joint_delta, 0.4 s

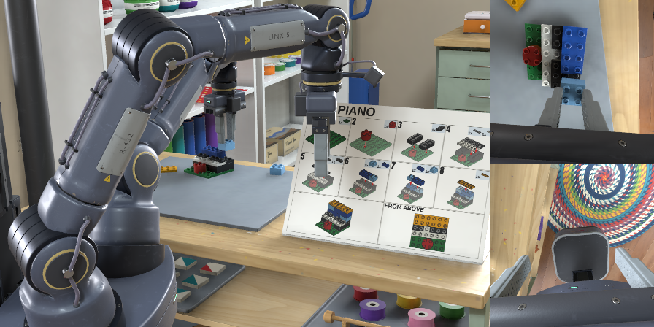R joints -36 39 5 65 -18 90 43, 440 40 257, 0 0 -100, 0 -100 0, 110. L joints 60 41 -45 44 27 83 53, 155 780 102, 0 0 -100, 61 79 0, 25. Torso joints 430. Base. Camera 494 -1295 642, -13 95 -28, 99 13 -3

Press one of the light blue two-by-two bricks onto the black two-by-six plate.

L502511505529504464488475 B500500500
